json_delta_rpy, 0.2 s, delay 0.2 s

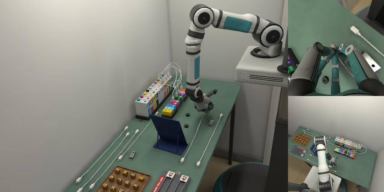R 351 48 859, -14 -62 -78, 18 75 -63, 7, tips 0 -10 141, 13 -4 148, 10 7 142, -8 7 142, -11 -4 148. Base. Camera -80 1468 1775, 46 -75 -48, -87 -48 -10

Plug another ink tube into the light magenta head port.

{"arm": {"position": {"x": 0.3, "y": 0.2, "z": -0.1}, "grip": 0.00}}
